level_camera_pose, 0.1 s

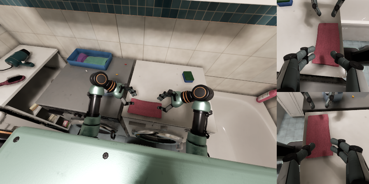R 132 552 274, -64 75 17, 21 -4 98, 40, tips 0 -29 146, 12 28 147, -12 28 146. L -35 552 304, 67 74 -5, -14 6 -99, 40, tips 0 29 146, 12 -28 147, -12 -28 147. Base. Head 9 57. Camera 1486, 0 84 54, 100 0 0
R533638318436575517521496598040t500500500i500500500m500500500 L491638326567574495486506401040t500500500i500500500m500500500 B500500500 E500500

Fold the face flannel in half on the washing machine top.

R532637315438575524520485597040i500501500 L491637323566575502485515402041t500501500 E499500
